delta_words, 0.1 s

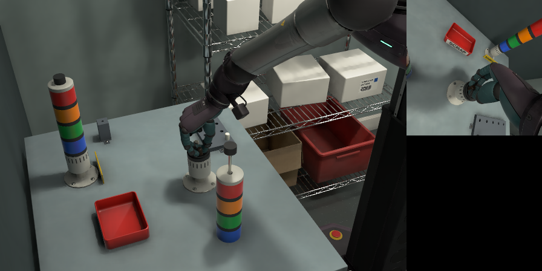R -18 716 892, 9 99 12, -98 10 -16, 0, tips 15 39 124, 23 59 124, 6 48 123, -10 41 59, -22 40 53. Base. Camera 833, -1 60 80, 100 2 0

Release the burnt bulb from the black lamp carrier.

R down 6 tipaway 2 tipright 1 open 1t503524490i499493498m499495497r500501499l500501498 B500500500
